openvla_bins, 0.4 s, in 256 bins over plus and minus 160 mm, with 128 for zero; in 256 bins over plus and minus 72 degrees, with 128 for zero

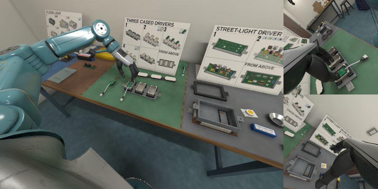R 315 -89 185, 0 67 74, 56 -61 56, 96, tips 15 -12 123, 21 106 124, 4 106 125. L -72 -95 523, 4 68 74, -93 -24 27, 36, tips 15 -21 125, 21 -72 125, 4 -72 126. Base. Camera 411, 0 -67 -74

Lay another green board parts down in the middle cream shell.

128 128 128 128 128 128 255 128 128 128 128 128 128 128 128 128 128 128 128 128 128 128 96 128 128 128 128 128 128 128 128 128 189 115 140
